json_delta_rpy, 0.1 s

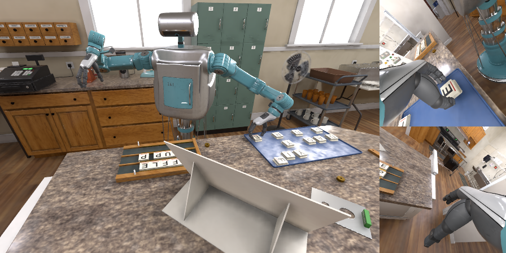R 421 -342 314, 0 0 -100, 100 0 0, 96, tips 15 -12 123, 21 106 124, 4 106 125. L 185 500 33, 1 -2 -100, -57 82 -2, 52, tips 15 -13 124, 21 -80 126, 4 -80 125. Base. Camera 1095 435 542, -82 -30 -48, -34 94 -1

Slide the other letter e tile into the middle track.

{"left": {"position": {"x": -0.4, "y": -0.2, "z": -4.0}, "grip": 0.45, "thumb": {"thumb_x": 0.0, "thumb_y": -2.0, "thumb_z": 0.0}, "index": {"index_x": 0.0, "index_y": 2.0, "index_z": 0.0}, "middle": {"middle_x": 0.0, "middle_y": 2.0, "middle_z": 0.0}}}
